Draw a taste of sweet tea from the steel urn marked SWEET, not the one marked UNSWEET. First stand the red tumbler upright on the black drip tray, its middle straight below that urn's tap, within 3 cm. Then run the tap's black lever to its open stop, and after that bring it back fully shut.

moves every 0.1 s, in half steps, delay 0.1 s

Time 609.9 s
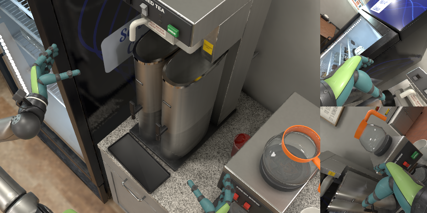C557 R538762356478501598596518522096t515488623i521606624m504606625r487607622l472604602e574822281 L431714429575497566566502425096t515512623i521394624m504394625r487393622l472396602e346769388

hold
L502500500
L510502500498504498500
L525508498497510495500
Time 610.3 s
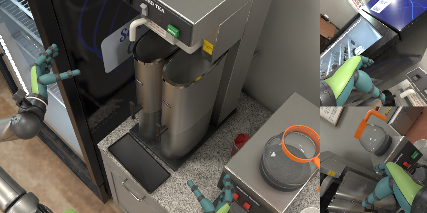C557 R538762356478501598596518522096t515488623i521606624m504606625r487607622l472604602e574822281 L432714429575496566566502425096t515512623i521394624m504394625r487393622l472396602e346768388

L540512495496516491500
L554516492492522488500
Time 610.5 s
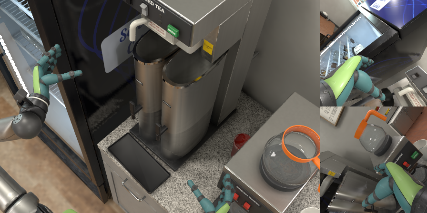C557 R538762356478501598596518522096t515488623i521606624m504606625r487607622l472604602e574822281 L435715429578495562562499422096t515512623i521394624m504394625r487393622l472396602e347768388

L567522488486530485500
L580528482481536480500
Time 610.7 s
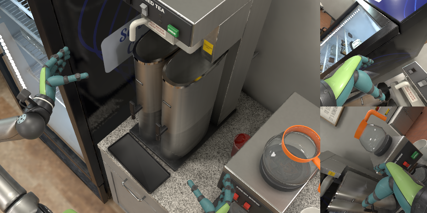C557 R538762356478501598596518521096t515488623i521606624m504606625r487607622l472604602e574822281 L442717427584494555554493416096t515512623i521394624m504394625r487393622l472396602e348767389

L590536476474540477500e510484502
L597544467466542474500e512480500
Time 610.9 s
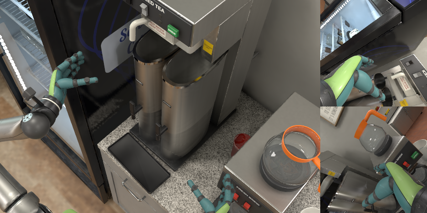C557 R538762357478501598596518521096t515488623i521606624m504606625r487607622l472604602e574822281 L452721425590490543540482410096t515512623i521394624m504394625r487393622l472396602e349765389

L599550459459544470500e515484505
L602558452447548468500e519484509
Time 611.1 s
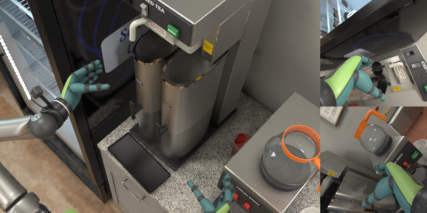C557 R538762356478501598596518521096t515488623i521606624m504606625r487607622l472604602e574822281 L463725420594485530523466409096t515512623i521394624m504394625r487393622l472396602e351763389

L597562445435548466500e521484510
L593564436425546466500e522484512
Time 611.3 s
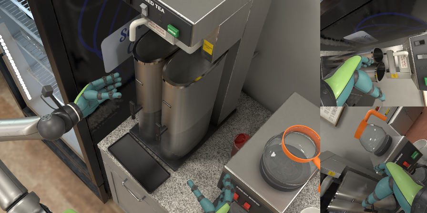C557 R538762357478501598596518521096t515488623i521606624m504606625r487607622l472604602e574822281 L474731414596478516502445416096t515512623i521394624m504394625r487393622l472396602e353761390

L588564431415546466500e526484513
L580562429404542468500e528484515
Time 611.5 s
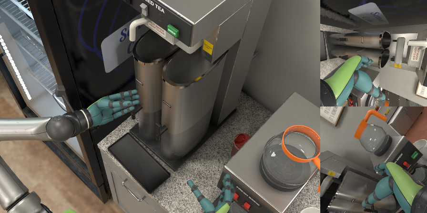C557 R538762356478501598596518521096t515488623i521606624m504606625r487607622l472604602e574822281 L485738406595469507480424438096t515512623i521394624m504394625r487393622l472396602e356759392

L570556429396538471500e530486516
L561552432389534474500e533486518
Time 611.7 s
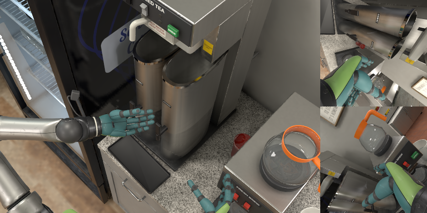C557 R538762357478501598596518521096t515488623i521606624m504606625r487607622l472604602e574822281 L493744399592460507463411474096t515512623i521394624m504394625r487393622l472396602e360757393

L552546438384530479500e535488519
L545540445379526482500e537492521
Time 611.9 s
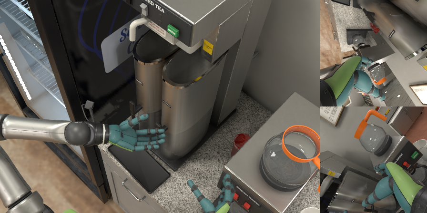C557 R538762356478501598596518521096t515488623i521606624m504606625r487607622l472604602e574822281 L499749392589456514454413518096t515512623i521394624m504394625r487393622l472396602e363755395

L539532454377522484500e538494523
L535528466379518486500e538498523
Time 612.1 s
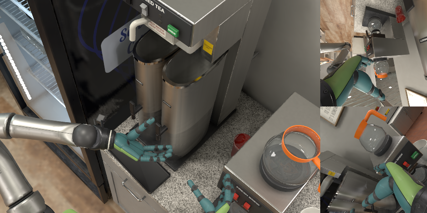C557 R538762356478501598596518521096t515488623i521606624m504606625r487607622l472604602e574822281 L504753387588460526453435559096t515512623i521394624m504394625r487393622l472396602e367753397

L529526475381516486500e540500526
L525522488384512487500e538504523
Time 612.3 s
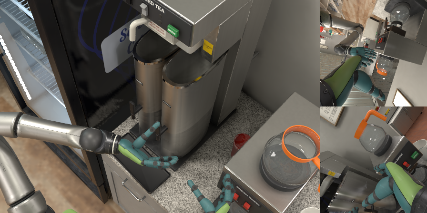C557 R538762356478501598596518521096t515488623i521606624m504606625r487607622l472604602e574822281 L507756384588470537455470584096t515512623i521394624m504394625r487393622l472396602e372753399

L520520500390510488500e537504521
L517520509399508488500e535504519
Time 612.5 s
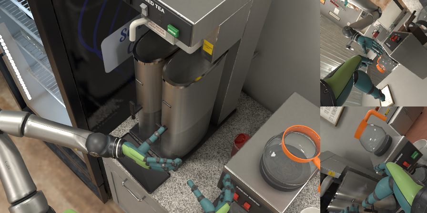C557 R538762356478501598596518521096t515488623i521606624m504606625r487607622l472604602e574822281 L510759383589484543458512590096t515512623i521394624m504394625r487393622l472396602e376753401

L511520516407506487500e534504516
L508520522413502486500e530504516
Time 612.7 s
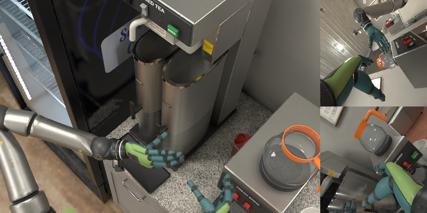C557 R538762356478501598596518521096t515488623i521606624m504606625r487607622l472604602e574822281 L511762385590497544462547580096t515512623i521394624m504394625r487393622l472396602e379754403

L506520523425500488500e528502513
L506522525435498488500e526502511
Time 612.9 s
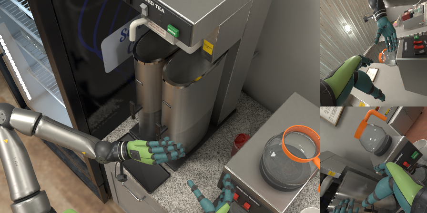C557 R538762357478501598596518521096t515488623i521606624m504606625r487607622l472604602e574822281 L512765387590507543465571561096t515512623i521394624m504394625r487393622l472396602e382754405

L502522525443498490500e525502511
L500520522453496489500e519502508
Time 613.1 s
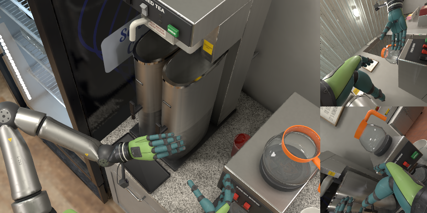C557 R538762356478501598596518521096t515488623i521606624m504606625r487607622l472604602e574822281 L513767390590513541469585542096t515512623i521394624m504394625r487393622l472396602e385754406

L499514518465496492500e515502507
L499512514475498493500e511502504
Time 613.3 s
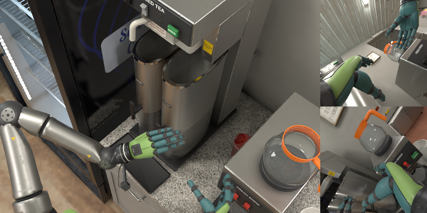C557 R538762356478501598596518522096t515488623i521606624m504606625r487607622l472604602e574822281 L513769392590517539472592527096t515512623i521394624m504394625r487393622l472396602e387755406

L500508510482498497500
hold
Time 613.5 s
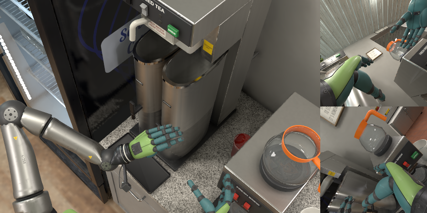C557 R538762357478501598596518522096t515488623i521606624m504606625r487607622l472604602e574822281 L513771394591518538473595518096t515512623i521394624m504394625r487393622l472396602e388755407

L500500500
hold
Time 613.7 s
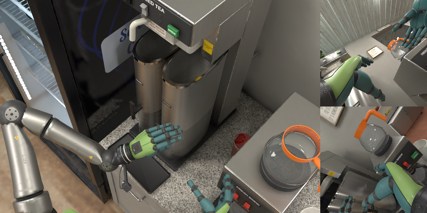C557 R538762356478501598596518522096t515488623i521606624m504606625r487607622l472604602e574822281 L513771394590519538473595516096t515512623i521394624m504394625r487393622l472396602e388755407

hold
L484508509494500501500
L464520522487502502500
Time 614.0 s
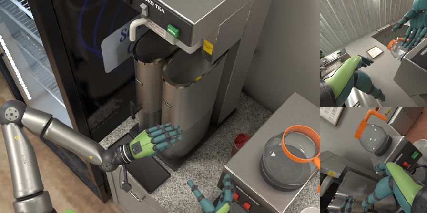C557 R539762356478501598596518522096t515488623i521606624m504606625r487607622l472604602e574822281 L512771394590519538473595516096t515512623i521394624m504394625r487393622l472396602e386756407

L443530536481504503500
L429538546475506506500
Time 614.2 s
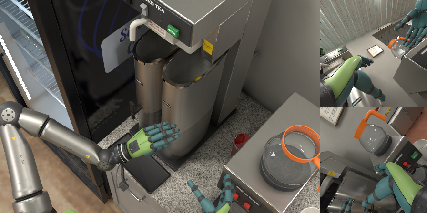C557 R538762356478501598596518522096t515488623i521606624m504606625r487607622l472604602e574822281 L507774397591522536472596511096t515512623i521394624m504394625r487393622l472396602e377762407

L417544552471506505500
L415546554471506505500
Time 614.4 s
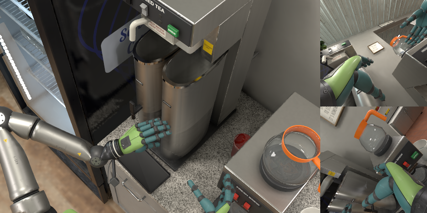C557 R538762356478501598596518522096t515488623i521606624m504606625r487607622l472604602e574822281 L499779403591528532471596501096t515512623i521394624m504394625r487393622l472396602e364774405

L417552552469506504500
L423558545467504504500
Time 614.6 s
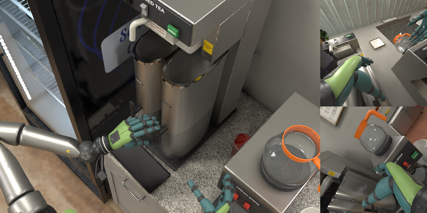C557 R538762356478501597596518522096t515488623i521606624m504606625r487607622l472604602e574822281 L490784408591532526469595491096t515512623i521394624m504394625r487393622l472396602e352790400

L435574531466504498500
L452588516467502490500
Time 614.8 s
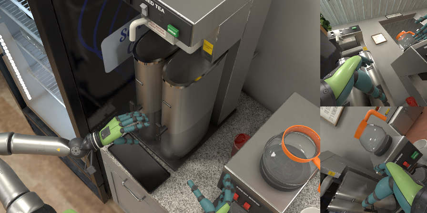C557 R538762356478501597596518522096t515488623i521606624m504606625r487607622l472604602e574822281 L481791413591536521468593479096t515512623i521394624m504394625r487393622l472396602e344805394

L474602497468500484500e482612454
L491604480469498480500e503642450
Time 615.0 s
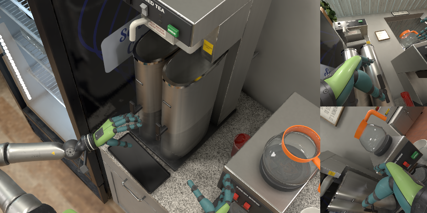C557 R538762356478501598596518522096t515488623i521606624m504606625r487607622l472604602e574822281 L477802413593534516472591468096t515512623i521394624m504394625r487393622l472396602e342817388

L506602469471496479500e522666433
L515602462471496479500e536668413
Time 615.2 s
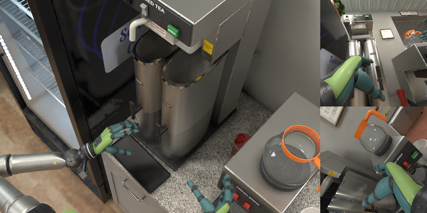C557 R538762357478501598596518522096t515488623i521606624m504606625r487607622l472604602e574822281 L477813411595527513480588457096t515512623i521394624m504394625r487393622l472396602e344836381

L523596462471496482500
L529584463468494486500
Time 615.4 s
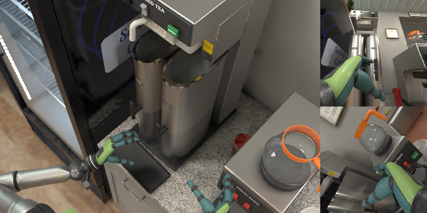C557 R538762357478501598596518522096t515488623i521606624m504606625r487607622l472604602e574822281 L479824406597521512488584447096t515512623i521394624m504394625r487393622l472396602e349853371

L537564464465494492500
L543550463464496496500
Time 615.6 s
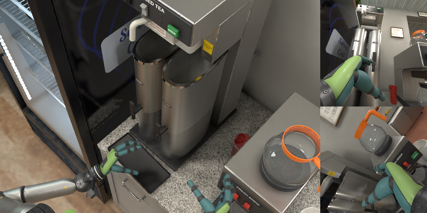C557 R538762356478501598596518521096t515488623i521606624m504606625r487607622l472604602e574822281 L483833402598518512494577437096t515512623i521394624m504394625r487393622l472396602e354860366

L549536466465496500500e545526518
L555526467463496503500
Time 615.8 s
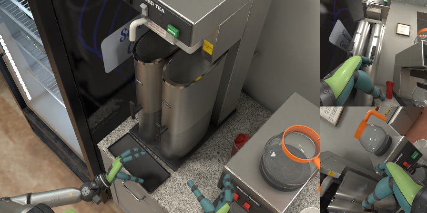C557 R538762356478501598596518521096t515488623i521606624m504606625r487607622l472604602e574822281 L488837398598518511496568427096t515512623i521394624m504394625r487393622l472396602e359864367

L560518472462498507500
L563512477465498512500
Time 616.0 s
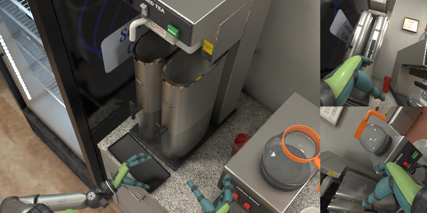C557 R538762357478501598596518521096t515488623i521606624m504606625r487607622l472604602e574822281 L494840394597521510496557418096t515512623i521394624m504394625r487393622l472396602e367868370

L570510484467498514500
L575508491469498517500e608522542
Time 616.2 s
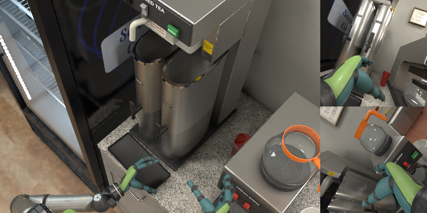C557 R538762357478501598596518521096t515488623i521606624m504606625r487607622l472604602e574822281 L502841391596526507495545411096t515512623i521394624m504394625r487393622l472396602e377871373

L583504503470500521500
L589500514471502525500
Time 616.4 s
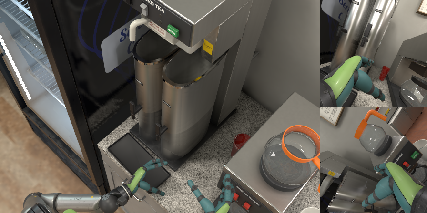C557 R538762356478501598596518521096t515488623i521606624m504606625r487607622l472604602e574822281 L510842391594533504493534406096t515512623i521394624m504394625r487393622l472396602e390873378

L595498523475502528500
L600496532479502527500e632472546
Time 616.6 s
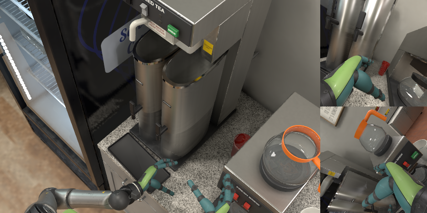C557 R538762357478501598596518521096t515488623i521606624m504606625r487607622l472604602e574822281 L521843392590543500489523403096t515512623i521394624m504394625r487393622l472396602e405872383

L600492541482502523500e620462542
L597492546484502519500e608458532
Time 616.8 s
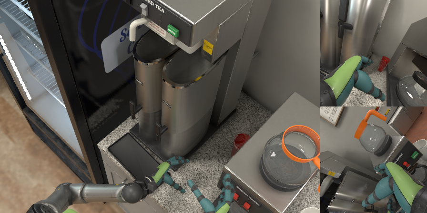C557 R538762357478501598596518521096t515488623i521606624m504606625r487607622l472604602e574822281 L532843396586551495486514402096t515512623i521394624m504394625r487393622l472396602e419868388

L596490552489500514500e595456523
L595490558494500509500e584456517
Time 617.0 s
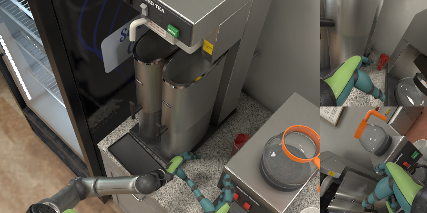C557 R538762356478501598596518521096t515488623i521606624m504606625r487607622l472604602e574822281 L543842401582557491484507401096t515512623i521394624m504394625r487393622l472396602e430863390

L592492562e571450521
L592492564e566448518
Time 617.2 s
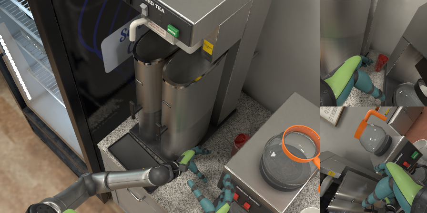C557 R538762356478501598596518521096t515488623i521606624m504606625r487607622l472604602e574822281 L553841407580559490484505401096t515512623i521394624m504394625r487393622l472396602e439857393

L590494565e566450508
L590500563e569452498
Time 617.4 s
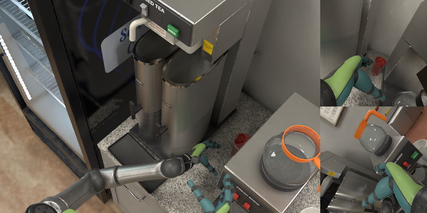C557 R538762357478501598596518521096t515488623i521606624m504606625r487607622l472604602e574822281 L564840414580559490484505401096t515512623i521394624m504394625r487393622l472396602e446851394

L585508558e567454492
L578512551e563454487
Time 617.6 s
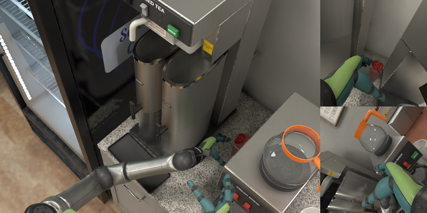C557 R538762357478501598596518521096t515488623i521606624m504606625r487607622l472604602e574822281 L574840420580559490483505402096t515512623i521394624m504394625r487393622l472396602e454846393

L558512537
L538508525
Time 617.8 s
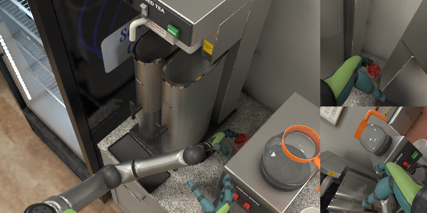C557 R538762357478501598596518521096t515488623i521606624m504606625r487607622l472604602e574822281 L582841425580559490483505402096t515512623i521394624m504394625r487393622l472396602e460841391

L518506515
hold
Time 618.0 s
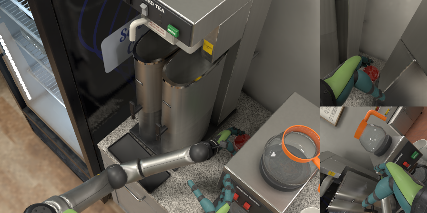C557 R538762356478501598596518521096t515488623i521606624m504606625r487607622l472604602e574822281 L585842427580559490484505401096t515512623i521394624m504394625r487393622l472396602e462839391

hold
hold
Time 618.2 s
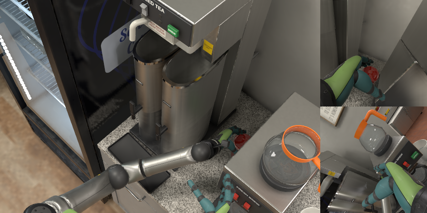C557 R538762357478501598596518522096t515488623i521606624m504606625r487607622l472604602e574822281 L586842427580559490484505401096t515512623i521394624m504394625r487393622l472396602e462840391

hold
hold
L500502502
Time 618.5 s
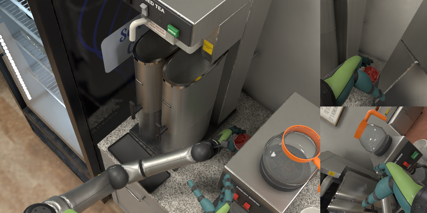C557 R538762356478501598596518522096t515488623i521606624m504606625r487607622l472604602e574822281 L586842427580559490484506401096t515512623i521394624m504394625r487393622l472396602e462840390

hold
hold
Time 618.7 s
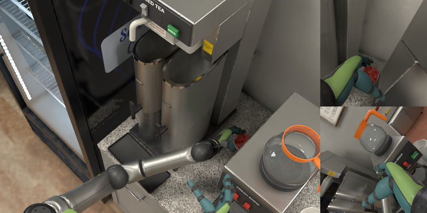C557 R538762356478501598596518522096t515488623i521606624m504606625r487607622l472604602e574822281 L586842427580559490484506401096t515512623i521394624m504394625r487393622l472396602e462840390

hold
L506512513
L513526527
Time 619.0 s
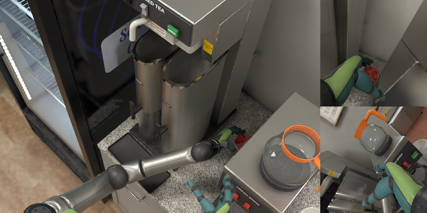C557 R538762356478501598596518522096t515488623i521606624m504606625r487607622l472604602e574822281 L586842428580559491484506401096t515512623i521394624m504394625r487393622l472396602e462839390

L520540536500498500500
L523550539t500499500r500501500l500501500e525472494
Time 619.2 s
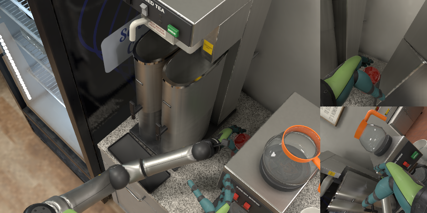C557 R538762357478501598596518521096t515488623i521606624m504606625r487607622l472604602e574822281 L588846431580559491484506401096t515512623i521394624m504394625r487393622l472396602e465838389

L519554532t500495502i500503501m500502500e521470498
L514550523t500499500i500502500r500502500l500501500e519476495
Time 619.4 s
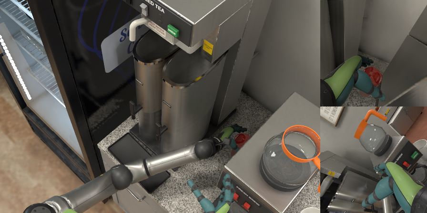C557 R538762356478501598596518521096t515488623i521606624m504606625r487607622l472604602e574822281 L590852436580559491485506401096t515511623i521394624m504394625r488394622l472397603e467834389

L510542512i500501500e515482495
L505532507e511486496
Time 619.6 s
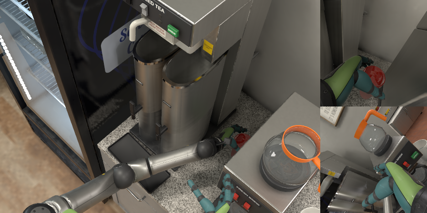C557 R538762356478501598596518521096t515488623i521606624m504606625r487607622l472604602e574822281 L592857437580559491485506401096t515510624i521397625m504395625r488395622l472397602e469832388

L501518504l500499500
hold
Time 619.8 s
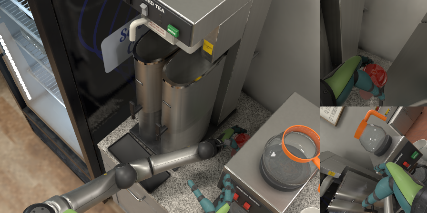C557 R538762357478501598596518521096t515488623i521606624m504606625r487607622l472604602e574822281 L592861438580559491485506401096t515511623i521396624m504396625r488395622l472397602e469831388

Ll500500501
Lt500495501i500506501m500503500r500503500
